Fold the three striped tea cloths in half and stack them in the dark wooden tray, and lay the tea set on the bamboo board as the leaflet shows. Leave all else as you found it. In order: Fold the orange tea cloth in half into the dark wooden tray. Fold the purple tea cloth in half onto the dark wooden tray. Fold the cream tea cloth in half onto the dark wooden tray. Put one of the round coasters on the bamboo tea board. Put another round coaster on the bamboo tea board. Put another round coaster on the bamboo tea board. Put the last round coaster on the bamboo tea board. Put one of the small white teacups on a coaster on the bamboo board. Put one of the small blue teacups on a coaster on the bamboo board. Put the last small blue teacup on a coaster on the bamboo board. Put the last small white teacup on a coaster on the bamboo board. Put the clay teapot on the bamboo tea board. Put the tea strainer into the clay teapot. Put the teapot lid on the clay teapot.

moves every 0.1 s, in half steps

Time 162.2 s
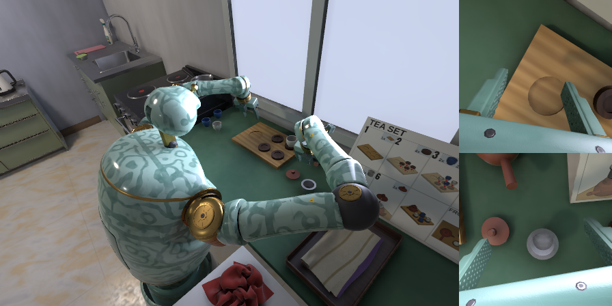C540 R561656408524594526573500432110e551601321 L508660514519594529585499447065e427613503

L452500546500472503500
L451500548500472500500
L451500548500472500500
L450500549500472500500e469494506
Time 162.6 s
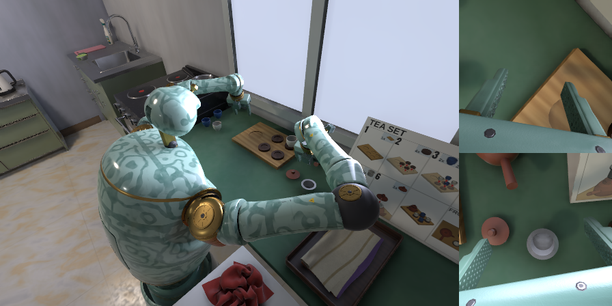C540 R561656408524594525573500432110e551601321 L498661524512594532594499465065e420612505

L450502549500472500500e471492505
L447502550500470500500
L446500551502470501500
L443502554502470501500
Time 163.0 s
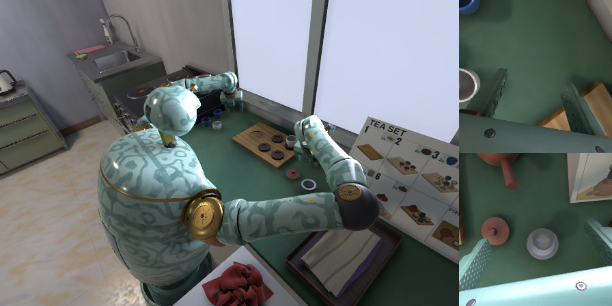C540 R561656408524594525573500432110e551601321 L486661535505594534599500486065e413611506

L440502555500472500500
L436502557500472500500
L436504557500472500500
L436506557500472500500
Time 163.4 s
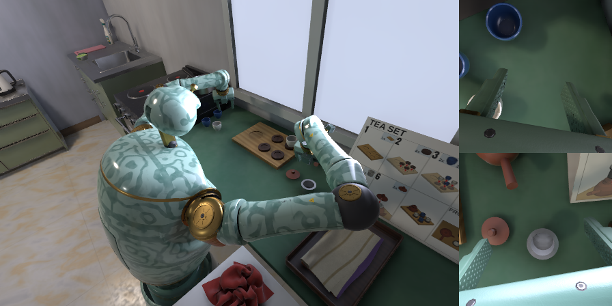C540 R561656408524594525573500432110e551601321 L473662547498594534600499507065e406613507

L439508559500472500500
L445510556500472500500
L455516549502478501500
L467522538502484501500
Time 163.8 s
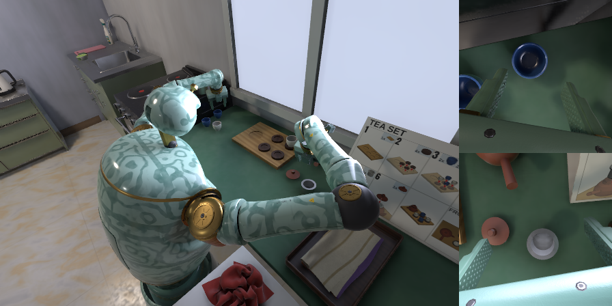C540 R561656408524594525573500432110e551601321 L462666558492594533597500525065e403615507

L479518526500490500500
L487512516500494500500
L494504508
hold
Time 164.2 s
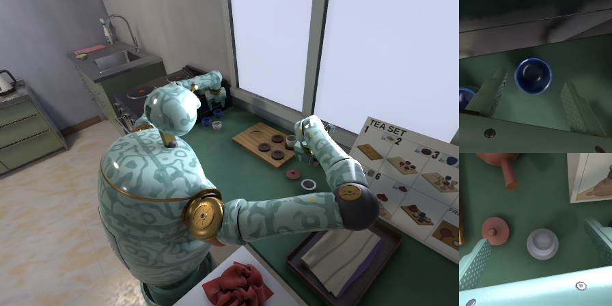C540 R561656408524594525573500432110e551601321 L460668561490594532596500529065e403616507

hold
hold
L498502499
L500506500
L499510502
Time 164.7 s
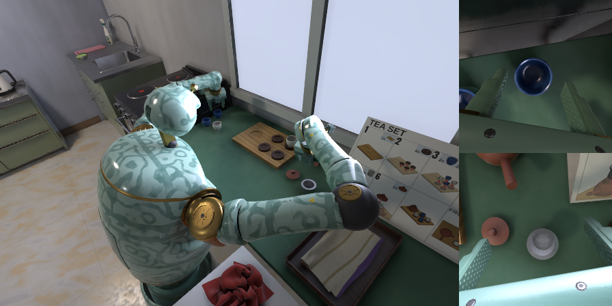C540 R561656408524594525573500432110e551601321 L460669561490594533596500529065e403616507

L497514503
L496520505
L496522505
L497522503
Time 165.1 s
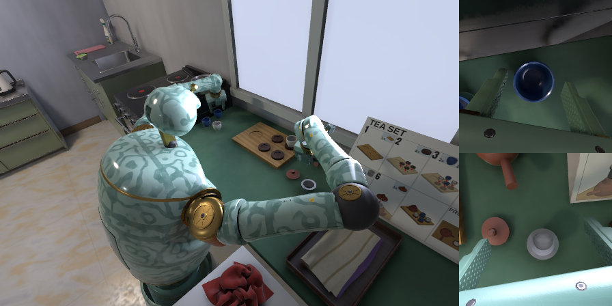C540 R561656408524594525573500432110e551601321 L460674562490594533596500529065e403618507

L496522502
L496520505
L496518505
L499512502
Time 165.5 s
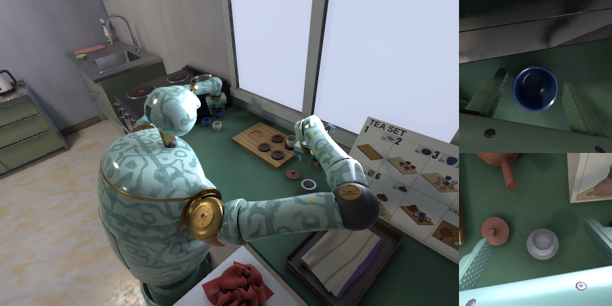C540 R561656408524594525573500432110e551601321 L459678563490594532596500529065e403620507

L500506500
L500502500
hold
hold
L498498499500500500494
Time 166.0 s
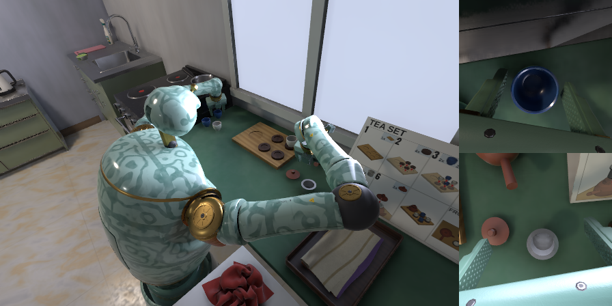C540 R561656408524594525573500432110e551601321 L459679563490594533596500529065e404620507

hold
hold
hold
L498498499500500500493
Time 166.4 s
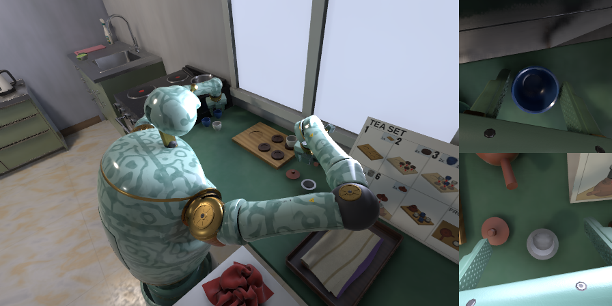C540 R561656408524594525573500432110e551601321 L459679563490594532596500529051e404620507

hold
hold
L500500500501500498492
hold
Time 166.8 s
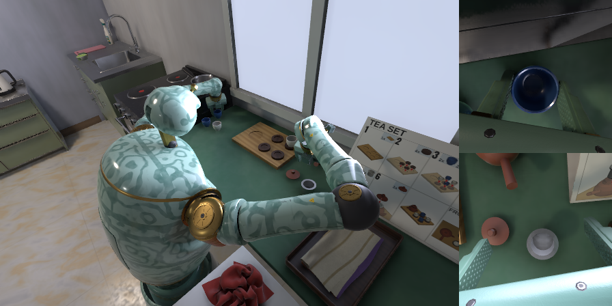C540 R561656408524594525573500432110e551601321 L459679563491594533596499529050e403620507

hold
hold
L498490499
L498480499
L500464497500500503500
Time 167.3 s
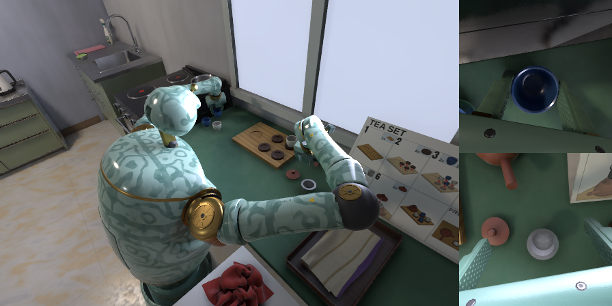C540 R561656408524594525573500432110e551601321 L459676563491594533596500528050e403620507

L505452494
L518444478500508500500e506472499
L530444463500518500500
L542458444500524500500
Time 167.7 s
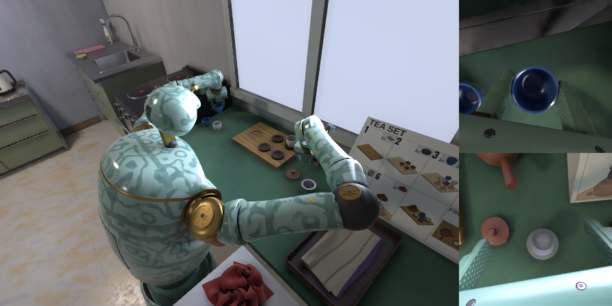C540 R561656408524594525573500432110e551601321 L464665558493594534598500520050e403615507

L553472435499526502500
L557484436499528502500
L555492441500532500500
L554496443498534499500
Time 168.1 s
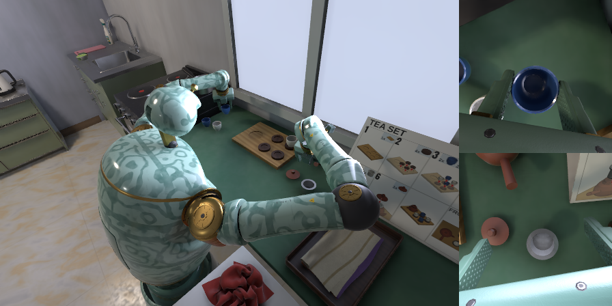C540 R561656408524594525573500432110e551601321 L476662545500594535600501498050e406613507

L555496444498532499500
L557496446500532500500
L558496444500534500500
L558496444500534500500
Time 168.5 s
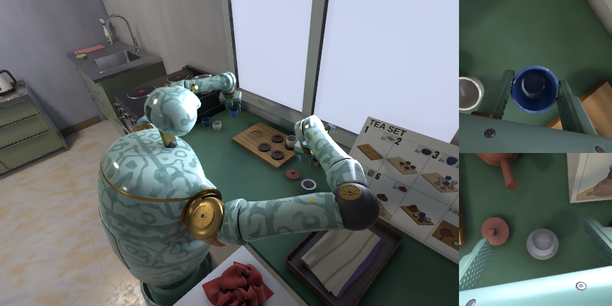C540 R561656408524594525573500432110e551601321 L488662533508594533597501474050e412613506

L557498446498532499500e535494495
L560500445498532499500
L560498445500532500500
L561498444500534500500
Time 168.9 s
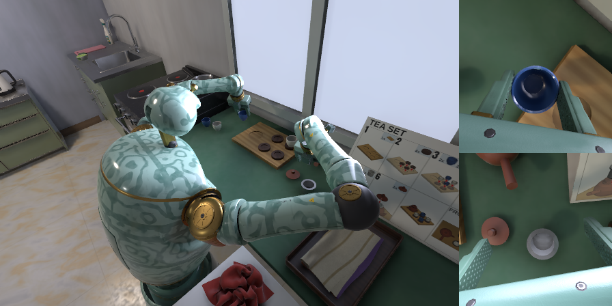C540 R561656408524594525573500432110e551601321 L501662522515594530588501452050e420613505

L561498444501534498500
L562498442500532497500
L563500441498532499500
L563498441500534500500
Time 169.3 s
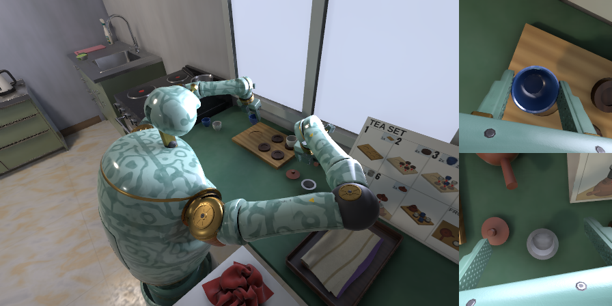C540 R561656408524594525573500432110e551601321 L515662510522594525573501432050e430614502

L563500441501534498500
L566500440501534498500
L565502442500532500500
L563504441498530499500
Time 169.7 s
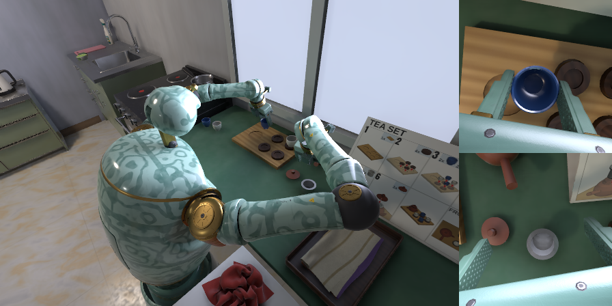C540 R561656408524594525573500432110e551601321 L529663498527594519555501416050e442615497

L559506442500526497500
L552510452501520498500
L539514462501514498500
L526512474
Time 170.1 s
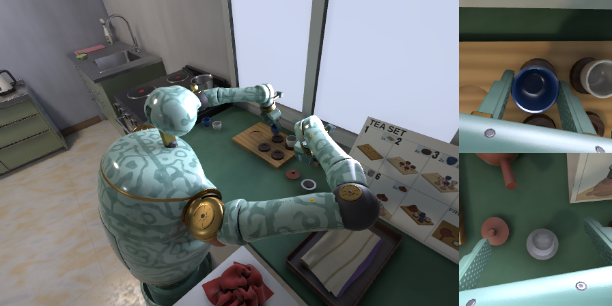C540 R561656408524594525573500432110e551601321 L540666488530594515543501410050e452618491

L515506484498504499500
L506502492
hold
hold
L498502499
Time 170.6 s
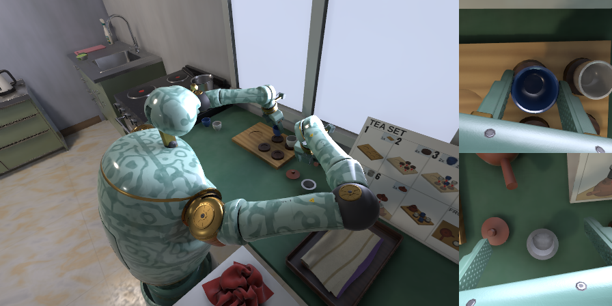C540 R561656408524594525573500432110e551601321 L541666487531594514542500409050e453619490

L498504499
L497508500
L497512500
L497514500
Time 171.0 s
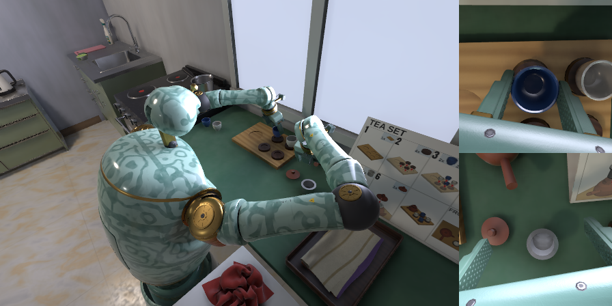C540 R561656408524594525573500432110e551601321 L541668487531594514542500409050e453620490

L497512500
L497508500
L498506499
hold
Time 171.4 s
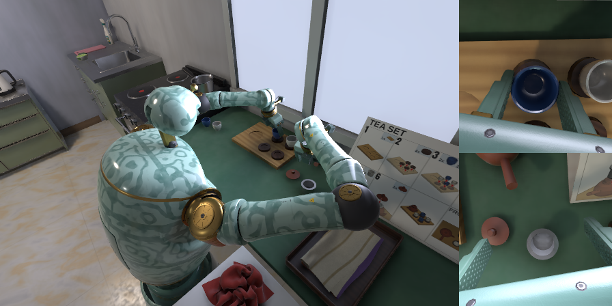C540 R561656408524594525573500432110e551601321 L541671487531594514542500409050e453621490

L500500500
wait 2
L498498499
L498500499
L498502499
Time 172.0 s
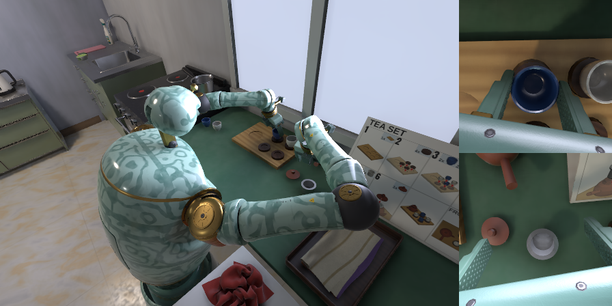C540 R561656408524594525573500432110e551601321 L541671487531594514542500409050e453622490

L498504499
L498504499
L498504499
L498502499
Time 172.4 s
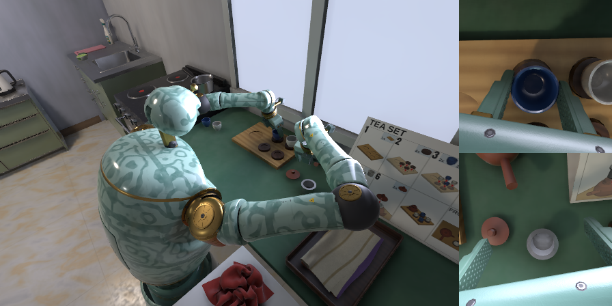C540 R561656408524594525573500432110e551601321 L541672487531594514542500409050e453622490

L498502499
L500504500
L500504500
L498498499
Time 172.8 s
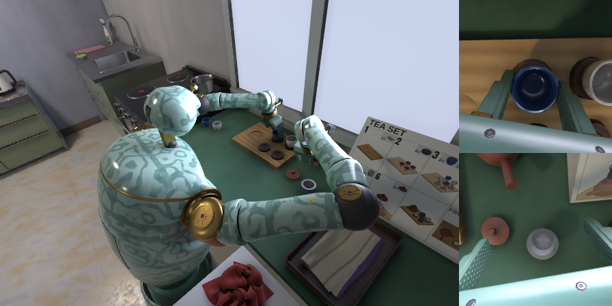C540 R561656408524594526573500432110e551601321 L541673487531594514542500409050e453623490

hold
hold
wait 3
L500498500500500500514
hold
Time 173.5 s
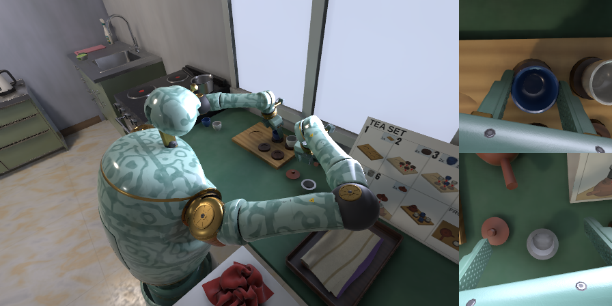C540 R561656408524594525573500432110e551601321 L541673487530594514542500409051e453623490

hold
hold
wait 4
L497488497
L495476496
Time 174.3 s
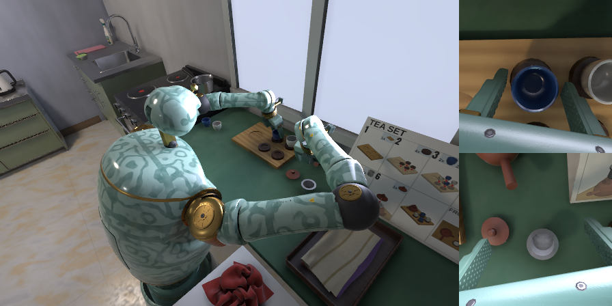C540 R561656408524594525573500432110e551601321 L541671487530594514542500409064e453622490

L493460497501500498500
L486454499501496498500
L469460506500486500500
L451472519502474501500
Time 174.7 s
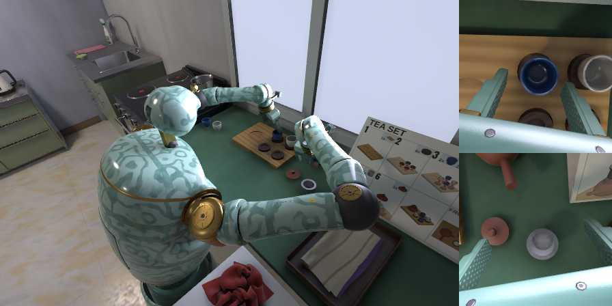C540 R561656408524594525573500432110e551601321 L536663488530594517548500412064e450617492

L431480537500468500500
L417486552500466500500
L411490557499464502500
L410496554499464502500
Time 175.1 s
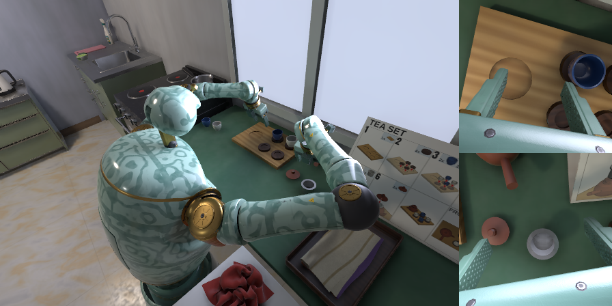C540 R561656408523594526573500432110e551601321 L519660498526594524568500427064e437613499

L414498549499464502500
L418500547500466503500
L418500547500466503500
L415502547499464502500
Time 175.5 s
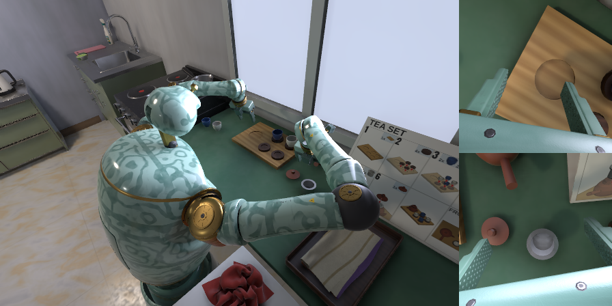C540 R561656408523594526573500432110e551601321 L502660507519594529584500446064e423611504

L414502546500464500500
L414502546500464500500
L414502546499464502500
L413504548500464503500
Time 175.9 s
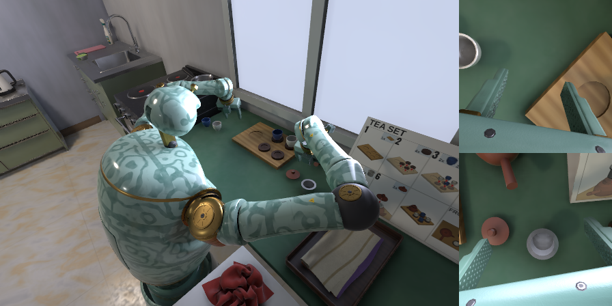C540 R561656408524594526573500432110e551601321 L484661517511594533595499470064e408611506

L411502549500466503500
L410504551499466502500
L410504551500466500500
L409506552500466500500
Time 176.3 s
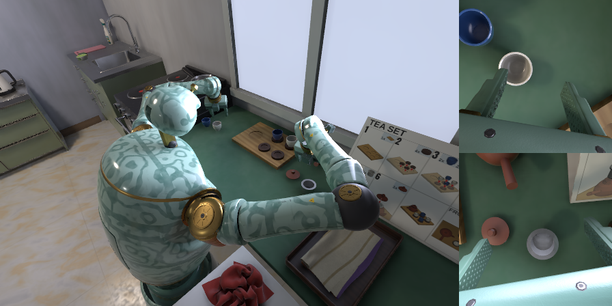C540 R561656408524594526573500432110e551601321 L465662528503594535600499494064e394613506

L408508554500468500500
L410510554499470502500
L425516545500474503500
L445520533502482501500
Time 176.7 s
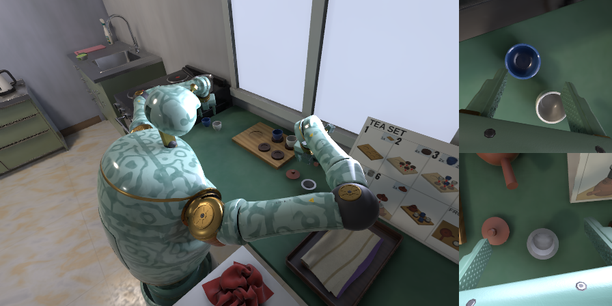C540 R561656408524594526573500432110e551601321 L448665538495594534599500514064e381617504

L465520521502490501500
L479514514500494500500
L491508505
hold
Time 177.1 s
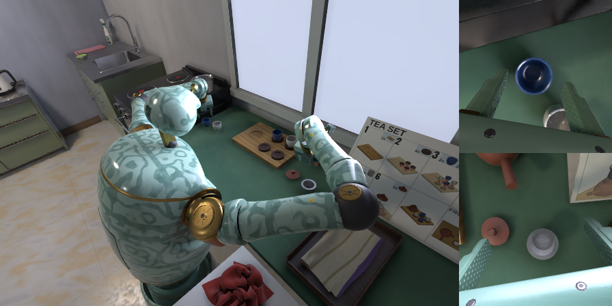C540 R561656408524594525573500432110e551601321 L444668540494594534598500518064e378619503

hold
L500498500
hold
L500502500
L500504500
L499510502
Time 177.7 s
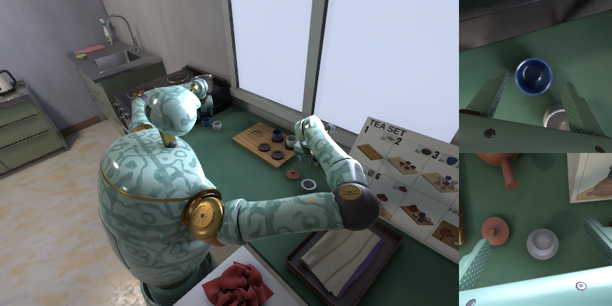C540 R561656408524594525573500432110e551601321 L444668540494594534598500518064e378619503

L497516503
L496520505
L496522505
L499522504
